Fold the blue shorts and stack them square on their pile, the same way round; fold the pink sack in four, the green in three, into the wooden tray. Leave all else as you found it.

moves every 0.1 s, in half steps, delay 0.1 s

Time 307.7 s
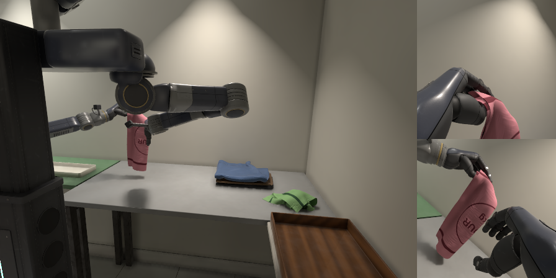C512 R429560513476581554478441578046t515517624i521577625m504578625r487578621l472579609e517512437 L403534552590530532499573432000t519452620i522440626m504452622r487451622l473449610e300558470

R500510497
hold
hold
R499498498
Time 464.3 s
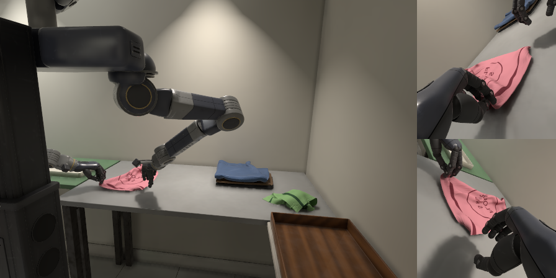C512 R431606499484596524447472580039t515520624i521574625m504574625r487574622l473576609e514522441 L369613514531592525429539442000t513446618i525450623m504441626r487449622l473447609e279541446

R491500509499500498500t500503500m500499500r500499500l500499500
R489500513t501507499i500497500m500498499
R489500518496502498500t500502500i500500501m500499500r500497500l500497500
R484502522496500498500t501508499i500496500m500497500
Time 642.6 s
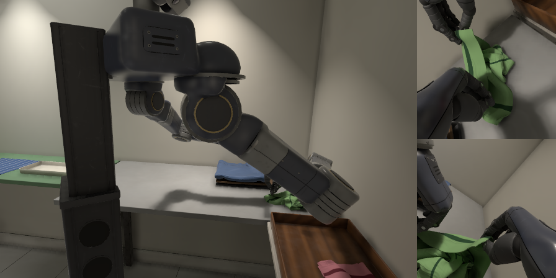C512 R599594478514590542527456585000t514550619i518558625m504556624r488552622l473554609e558554361 L569611490498600501401498513000t514443617i521451623m503449623r487442622l472442609e468548510

R499482508497500502500 L483488500499476498500t500524507i502488505m500491503r500498500l500496500e486500505
R498482511496500501500 L482490499499470498500t499529507i502483505m500488503r500494500l500493500e485504503
R498482511 L483492500500468497500t499525507i503486506m500490504r500499500l500498500
R500482510498500501500 L484494499500470497500t498531507i503483505m500488503r500494500l500493500
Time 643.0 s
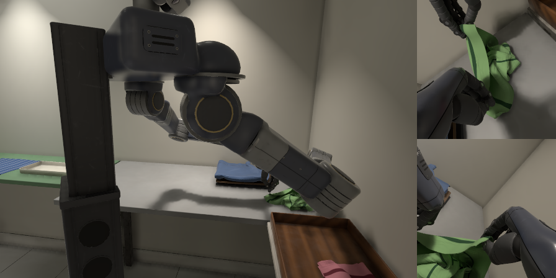C512 R600591480513591540527458586000t514550619i518558625m504556624r488552622l473554609e560551364 L566609490499600500400499493000t514445615i522452623m504447622r487437622l472435609e464550510

R500482510498500501500 L487492499499470498500t498525506i503485505m499490503r500501500l500501500
R499482508497500500500 L490494500500472500500t498529505i502478504m499484503r500494500l500494500
R500484507497500500500 L490496500500474500500t500507501i500494501m500496501r501500500l501500500
R499484506498500501500 L490498497500476500500t501509501i500489500m501492500r500493500l500493500
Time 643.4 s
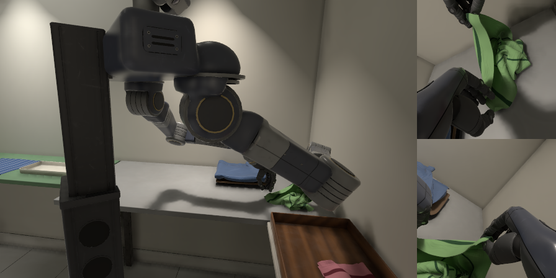C512 R600587482513591539528459587000t514550619i518558626m504556624r488552622l473554609e561549366 L564608491500600500404500472025t512473621i525433628m503434625r487433622l472431609e463553508

R498484507498500501500 L492496499500476500500t501503502i498498499m501497500r500498500l500498500e510504493
R498484507 L493496498500476500500t501506502i498494499m501493500r500493500l500494500
R499484506497500500500 L493498498501476502500t501501501i498499498m500498500r500498500l500498500
R499484506 L493498498501476502500t501505501i499495499m500495500r500495500l500494500
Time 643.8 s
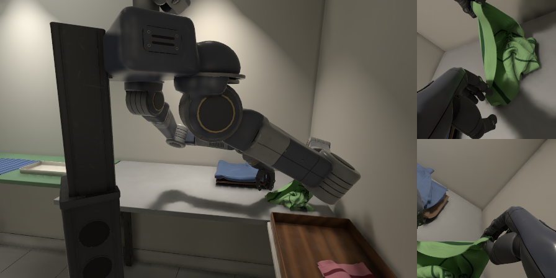C512 R600584484512592538528461588000t514550619i518558626m504556624r488552622l473554609e562546368 L562608491501600500411500454037t513480623i523427627m504427626r488427622l472426609e464555506

R499484506498500501500 L494498499500476500500t501502501i499498499m500498500l500497500
R498486504498500501500 L496498498500480500500t501504501i500496500m500496500r500496500l500496500
R498488504 L498498497500484500500t501502501i499498499m500497500r500497500l500497500
R498490501 L499498498500488500500t501502500i499498499
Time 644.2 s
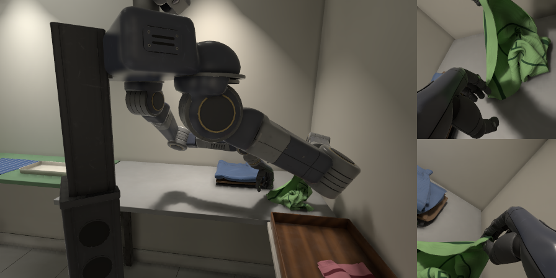C512 R600582486511593536528462588000t514550619i518558626m504556624r488552622l473554609e563544370 L561607490500600500420500440045t514483624i522423626m504424626r488423622l472421609e466557504

R498492501 L499500498500490500500
hold
L497498500
hold
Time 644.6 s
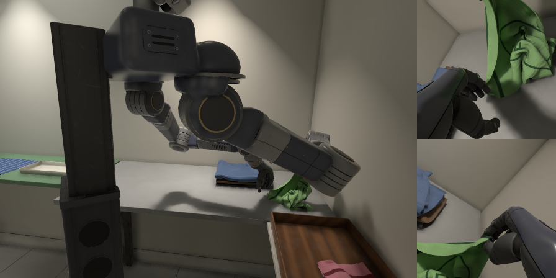C512 R600581486511592536528462588000t514550619i518558626m504556624r488552622l473554609e563544370 L561608490500600499424500435047t515485624i521422625m504422626r488422622l472419609e467558503

hold
hold
L500500500500498500500
L498500501498494497500
L500498503495490496500
